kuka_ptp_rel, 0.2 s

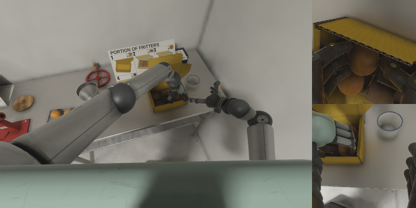R joints -10 16 17 117 -58 -42 130, 532 -261 998, 70 29 -65, 35 -94 -5, 126, tips 0 -76 145, 23 74 147, 0 74 147, -23 74 147. L joints 58 -17 -69 24 -53 -29 46, 606 -150 873, 16 -22 -96, -45 85 -27, 46, tips 0 31 145, 23 -26 147, 0 -32 147, -23 -27 146. Torso joints 904. Base. Camera 122 -4 1615, 51 -1 -86, -2 -100 0

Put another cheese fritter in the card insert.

L: PTP_REL {A1 -0.06, A2 -0.05, A3 -0.03, A4 -0.28, A5 0.19, A6 0.14, A7 -0.24}
L: GRIP(42.5)
L: SET_thumb({thumb_x 0.0, thumb_y 1.3, thumb_z 0.2})
L: SET_middle({middle_x 0.0, middle_y -3.1, middle_z 0.8})
